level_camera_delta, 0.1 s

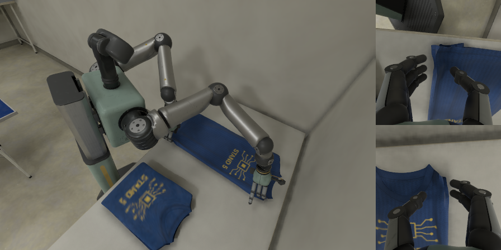R 431 879 397, 25 95 -18, -55 -1 -84, 48, tips 0 -34 145, 23 32 147, 0 32 147, -23 98 133. L -33 882 720, 1 100 1, 56 -1 83, 47, tips 0 33 144, 23 -32 146, 0 -32 146, -23 -32 146. Base. Camera 942, 5 74 67, 100 -7 0

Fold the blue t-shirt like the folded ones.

R499502500500500500501t500499500i500500500m500500500r500504496 L500502500500500500499t500500500i500500500m500500500r500501500 B500500500
